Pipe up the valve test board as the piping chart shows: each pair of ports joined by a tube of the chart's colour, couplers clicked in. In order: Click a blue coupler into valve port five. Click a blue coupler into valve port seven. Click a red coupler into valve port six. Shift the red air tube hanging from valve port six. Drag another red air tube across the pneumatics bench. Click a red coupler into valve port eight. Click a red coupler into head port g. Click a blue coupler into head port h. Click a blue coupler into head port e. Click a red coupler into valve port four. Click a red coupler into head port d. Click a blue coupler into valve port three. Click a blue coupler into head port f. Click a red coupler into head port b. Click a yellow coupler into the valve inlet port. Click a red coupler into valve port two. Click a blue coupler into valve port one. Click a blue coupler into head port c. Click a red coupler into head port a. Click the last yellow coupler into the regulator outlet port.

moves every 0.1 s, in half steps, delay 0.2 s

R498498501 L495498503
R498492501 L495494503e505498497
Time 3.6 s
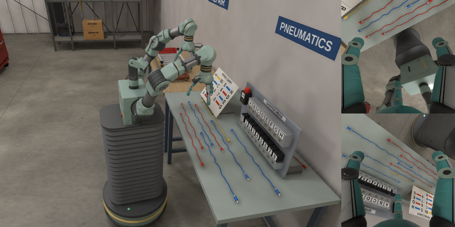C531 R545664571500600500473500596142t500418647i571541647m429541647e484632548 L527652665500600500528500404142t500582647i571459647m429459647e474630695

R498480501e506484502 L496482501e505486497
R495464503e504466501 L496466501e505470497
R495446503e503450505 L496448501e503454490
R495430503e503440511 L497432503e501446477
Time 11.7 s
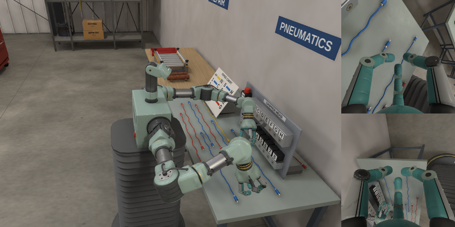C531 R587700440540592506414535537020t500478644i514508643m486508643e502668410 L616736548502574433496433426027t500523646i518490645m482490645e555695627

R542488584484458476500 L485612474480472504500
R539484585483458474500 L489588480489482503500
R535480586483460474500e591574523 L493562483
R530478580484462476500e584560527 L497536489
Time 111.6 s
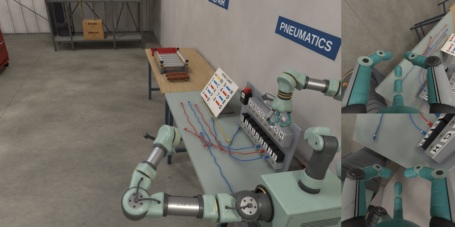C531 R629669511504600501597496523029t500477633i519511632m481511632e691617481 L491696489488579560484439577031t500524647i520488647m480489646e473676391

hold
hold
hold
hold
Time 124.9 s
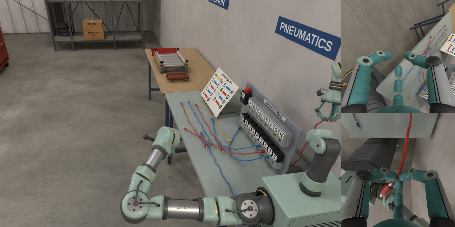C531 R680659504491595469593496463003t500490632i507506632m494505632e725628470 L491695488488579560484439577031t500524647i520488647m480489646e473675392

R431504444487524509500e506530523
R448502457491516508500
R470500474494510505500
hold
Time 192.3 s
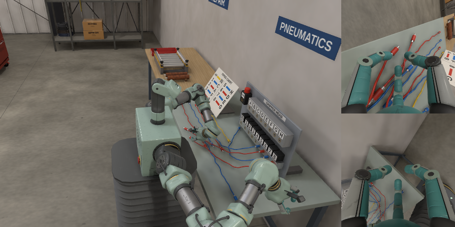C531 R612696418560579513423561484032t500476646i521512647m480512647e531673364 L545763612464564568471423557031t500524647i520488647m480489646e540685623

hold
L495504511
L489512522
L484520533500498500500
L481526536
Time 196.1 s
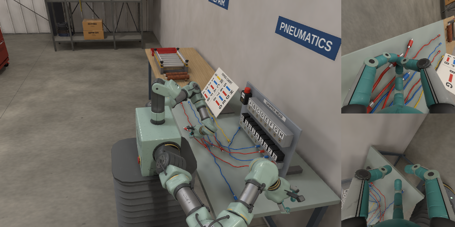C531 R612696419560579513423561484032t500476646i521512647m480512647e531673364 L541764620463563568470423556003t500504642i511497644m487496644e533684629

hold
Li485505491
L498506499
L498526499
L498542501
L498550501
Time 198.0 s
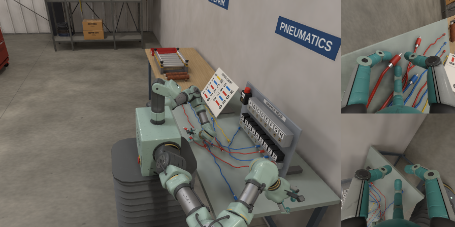C531 R612696419560579513423561484032t500476646i521512647m480512647e531673364 L541771620463564568470423556032t500524646i521488647m479488647e534689628

L525460451
L512478474
hold
hold
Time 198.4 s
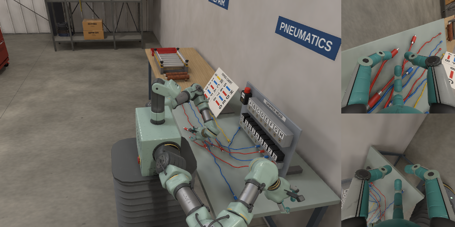C531 R612696419560579513423561484032t500476646i521512647m480512647e531673364 L545763613463564568470423556031t500524646i521488647m480488647e540685623

hold
L493506510501498498500
L488514519501496498500
L483522530500494500500
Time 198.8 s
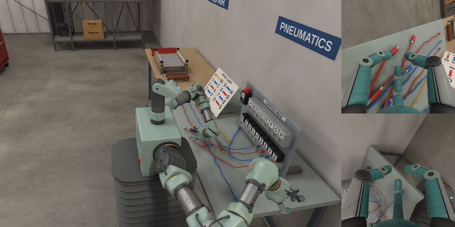C531 R612696419560579513423561483032t500476646i521512647m480512647e531673364 L545763613463564568470423556031t500524646i521488647m480488647e540685623

L479526535500492500500
L479530535500492500500
L480532532
L487530523500496500500
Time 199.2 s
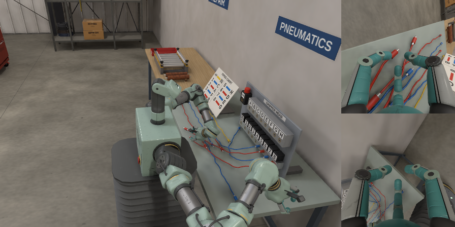C531 R612696419560579513423561484032t500476646i521512647m480512647e531673364 L543767617460563566467423554031t500524646i521488647m480488647e536687626

L489526516i498501499m501501499
L493522508t500497499i494503498m505503498
L497518503t500497500i496502500m503502500
L498514501t500498499i497502499m503502499
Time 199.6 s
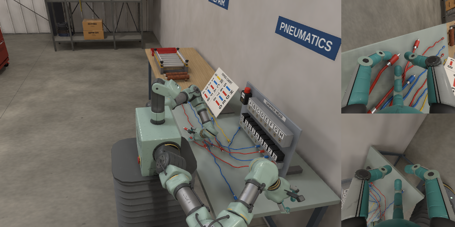C531 R612696419560579513423561484032t500476646i521512647m480512647e531673364 L541771620459563566467423554030t500524646i520489647m480489646e534690628

L498512499t500493497i491505496m509505496
Lt500499500i499501500m501500500
L499504502t500496499i493503497m506503498
Lt500492497i487506494m512505494
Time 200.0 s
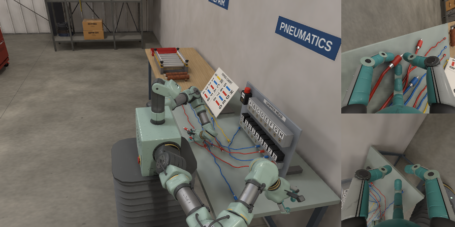C531 R612696419560579513423561484032t500476646i521512647m480512647e531673364 L541774620459563566467423554017t500518644i514493645m486493645e534692627

hold
Lt500494497i487505493m513505493
L498498501t500496498i485505492m515505492
hold
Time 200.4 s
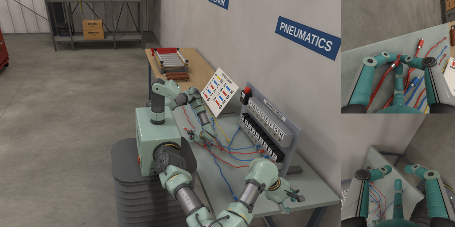C531 R612696419560579513423561484032t500476646i521512647m480512647e531673364 L541774620459563566467423554011t500512642i513496644m486496644e534692627

L498496501
L498488501i486504492m516504492
L498480501
L498468499
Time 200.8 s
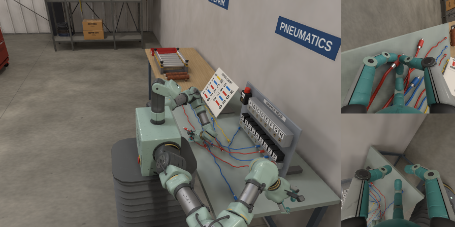C531 R612696419560579513423561484032t500476646i521512647m480512647e531673364 L541774621459563566467423554010t500511642i512497644m486496644e534692627

L498458499i485503492
L496450499
L498450501
L496462501
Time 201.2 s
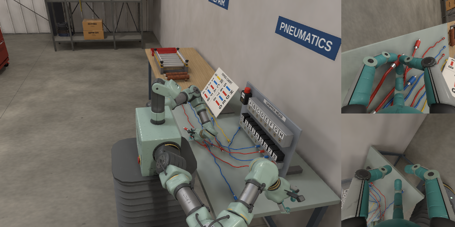C531 R612696419560579513423561484032t500476646i521512647m480512647e531673364 L541769620459563566467423554010t500511642i512497644m486496644e534688628

hold
hold
hold
hold
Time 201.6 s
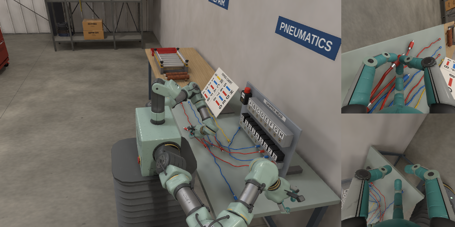C531 R612696419560579513423561484032t500476646i521512647m480512647e531673364 L541764620459563566466423554010t500511642i512497644m486496644e533685629

L500474500
L503448497499504498500m516503492
L511422491493516496500
L519408485487530494500
L527402479483542493500i485502492
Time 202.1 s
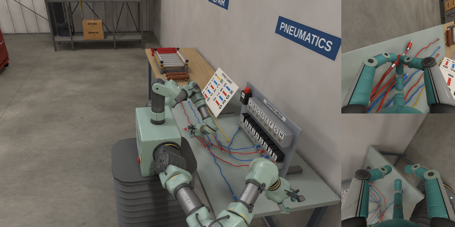C531 R612696419560579513423561484032t500476646i521512647m480512647e531673364 L541760620460564566467423554010t500511642i512497644m486496644e532680629

L531402472483546493500
L538402465485548493500
L544404457487550494500t500498499i484503492m517504491
L557408448489550495500
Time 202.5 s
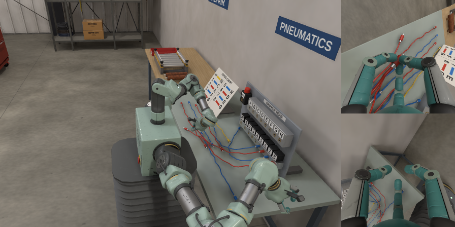C531 R612696419560579513423561484032t500476646i521512647m480512647e531673364 L546745617477571567477429567009t500511642i512496644m486496644e529667630

L568416439491552495500m517503491
L583426431493550496500
L593436426493552494500
L603446422495552494500i484502492
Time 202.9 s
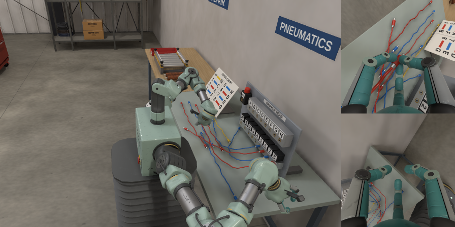C531 R612696419560579513423561484032t500476646i521512647m480512647e531673364 L556731608497575566495434575010t500511642i512496644m486496644e530656626

L606454419496552493500
L608458418498552493500
L607460415500552494500
L606458413502552494500
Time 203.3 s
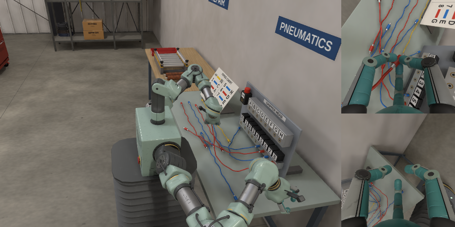C531 R612696419560579513423561484032t500476646i521512647m480512647e531673364 L573723596518577562514436575010t500511642i512496644m486495644e537650618

L602456410504552493500
L598454404505552491500
L594452403507552492500
L590452402507552492500
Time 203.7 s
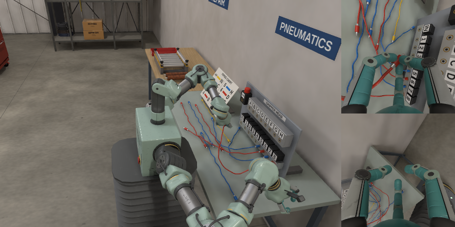C531 R612696419560579513423561484032t500476646i521512647m480512647e531673364 L591717582536575555533434568009t500511642i512496644m486495644e544647609

L590452402509550492500
L589458406509550492500i483502492
L592466411511550491500
L590482425513550491500
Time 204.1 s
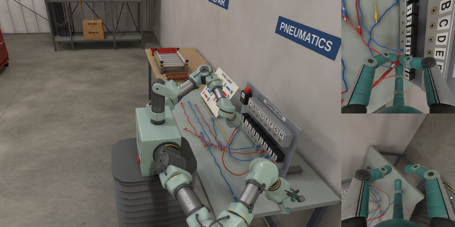C531 R612696419560579513423561484032t500476646i521512647m480512647e531673364 L606710566553571546547430554009t500511642i512496644m486495644e549645599

L588498443514550489500e525524474
L582516462516550488500i483501491
L577528481514548488500
L578534496511536491500t500499500m517504491
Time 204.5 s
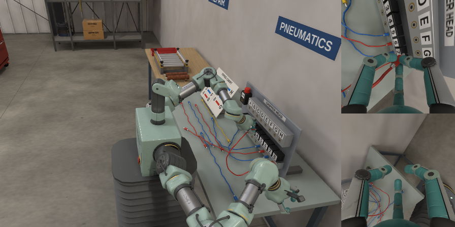C531 R612696418560579513423561484032t500476646i521512647m480512647e531673364 L623707552569565533556424532010t500511642i513496644m486495644e553647594

L581532510506522493500
L573526514m518504491
L559516513
L535506508
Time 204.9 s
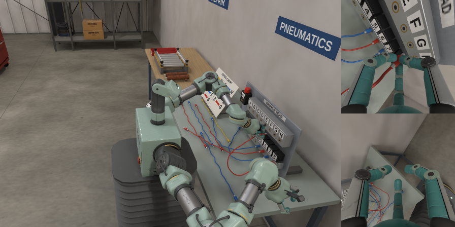C531 R612696419560579513423561483032t500476646i521512647m480512647e531673364 L635712552575561525558421519010t500511642i512496644m486495644e556655595

Lm518504490
hold
L497498503
hold
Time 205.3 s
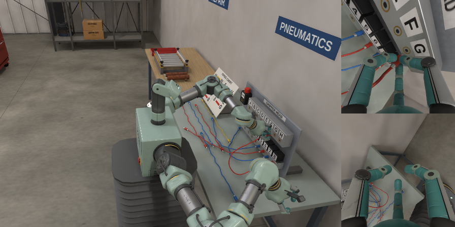C531 R612696419560579513423561484032t500476646i521512647m480512647e531673364 L641714553576560524557420518010t500511642i512496644m486495644e557657594

hold
hold
hold
hold
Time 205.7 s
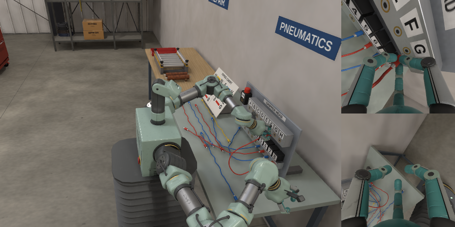C531 R612696419560579513423561484032t500476646i521512647m480512647e531673364 L641714553576560524557420519010t500511642i512496644m486495644e557658595

hold
Lm519504490
hold
L503498503500502500500
L511498503499504502500
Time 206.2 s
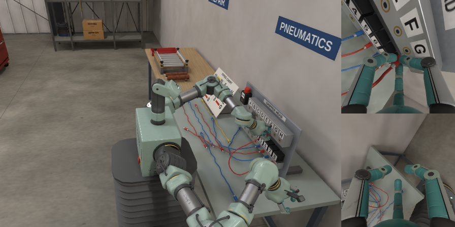C531 R612696419560579513423561484032t500476646i521512647m480512647e531673364 L641714553576560524557420519010t500511642i512496644m486495644e557658595

L517498505i483501492
L519498506
L515496507
L511496503m519505489
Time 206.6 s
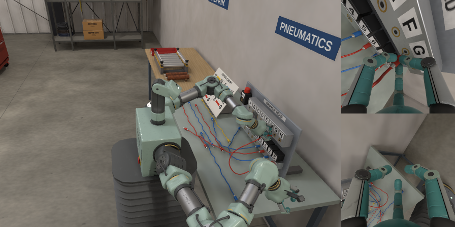C531 R612696419560579513423561484032t500476646i521512647m480512647e531673364 L643714554576561523558421518010t500511642i512496644m486495644e557659595

L507496504i482501491
L505498504
L503498503
Lt499500500
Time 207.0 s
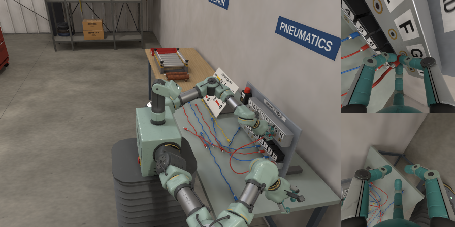C531 R612696419560579513423561484032t500476646i521512647m480512647e531673364 L645714554576561523558421518009t500510642i512495644m486495644e558659594

hold
hold
L501498502t500496498i478504487m524507485
L505498504t500494497i476505485m525508483
L511498505
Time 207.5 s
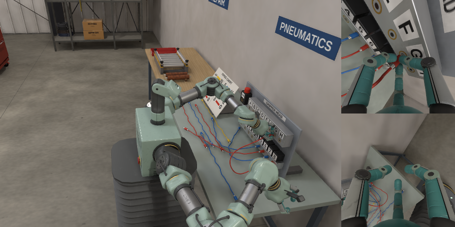C531 R612696419560579513423561484032t500476646i521512647m480512647e531673364 L645714554576561523558421518009t500510642i512495644m487495644e558660594

L513498506
L517498507t500496498m525508483
L517498507
L519500508
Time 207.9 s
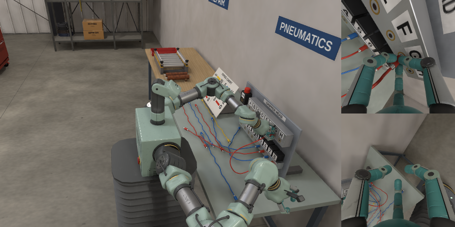C531 R612696419560579513423561484032t500476646i521512647m480512647e531673364 L647714554576561523558421518008t500509641i512495643m487495644e558660594

L520500508
L522500509i476506486
hold
L513500506t500493496i479510487m520510487
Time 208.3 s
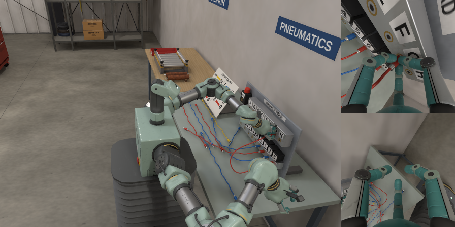C531 R612696419560579513423561484032t500476646i521512647m480512647e531673364 L648714555576561523559421518008t500508641i512494643m487494643e559661593

L509502505
L503502503t500494496
L496504501t500496498i479506488m521509488
L489504501
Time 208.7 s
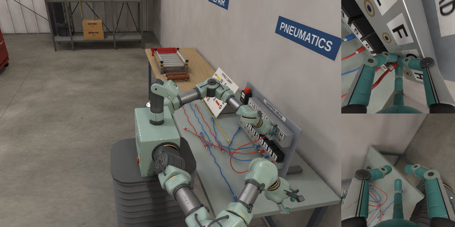C531 R612696419560579513423561484032t500476646i521512647m480512647e531673364 L649713555576561523558421518005t500506639i512498643m487496643e559661593

L485502500i479504488
L484502499i479503488
Lt500495497i479502488
Lm521505487
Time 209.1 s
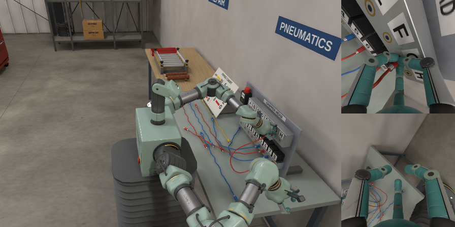C531 R613696419560579513423561484032t500476646i521512647m480512647e531673364 L648714555576561523558420518005t500507641i512500643m487498643e559660594

Li478501488
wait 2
L494500500t500496498i485502492m515505492
L496498501t500499500i495500498m505501498
Lt500501500i501499500m499499500
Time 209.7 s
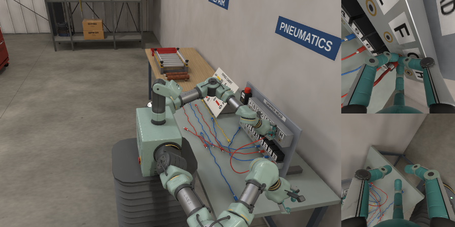C531 R613696419560579513423561484032t500476646i521512647m480512647e531673364 L648714555576560523558420518005t500507640i512500643m487498643e558660594

L494498500t500502500i502498500m498498500
L491498502t500504500i503498500m497498500
L491498502t500504500i503498500m497497500
L487494500t500502500i503498500e499490498
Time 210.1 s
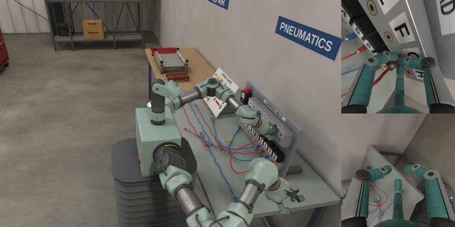C531 R612696419560579513423561484032t500476646i521512647m480512647e531673364 L647714554576561523558421518010t500510641i514499643m485497643e558660594

L482488499t500502501i503497501m498498501
L468476495t500506503i503494502m497496502
L456464493t500508504i503493502m497495502
L436448489t500508504i503494502m497495502
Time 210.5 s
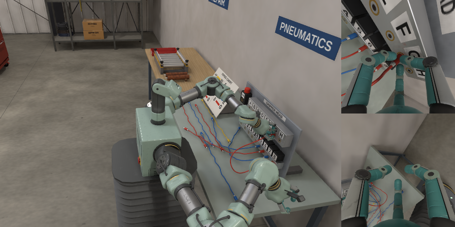C531 R612696419560579513423561484032t500476646i521512647m480512647e531673364 L645712554576561523558421518020t500516643i518494644m482493645e558658594

L419440486t500506503i502496502
L403444481m499497501
L393454480
L396472479
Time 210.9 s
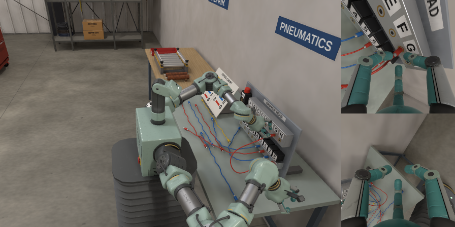C531 R612696419560579513423561484032t500476646i521512647m480512647e531673364 L635705552576561522558421518029t500523646i520489646m480489646e553650596

L403486481i500499500
L423494485
L442498491t500501500
L466498496
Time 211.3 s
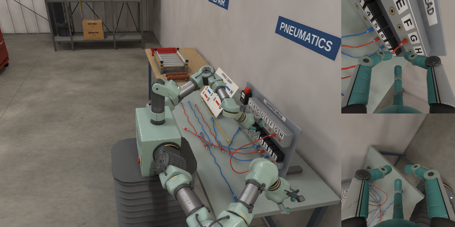C531 R612696419560579513423561484032t500476646i521512647m480512647e531673364 L619701548576561523558420518030t500523646i520488647m480488646e550644598

hold
hold
hold
hold
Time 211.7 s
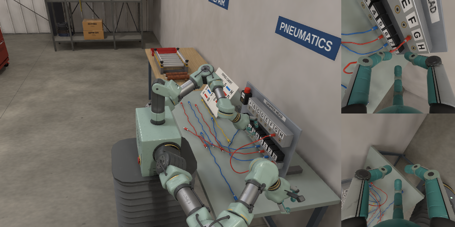C531 R612696419560579513423561484032t500476646i521512647m480512647e531673364 L616701548576561523558421518031t500524646i520488647m480488646e549642597

B500504500
B500515500
B501530501
B501545501
B501555501
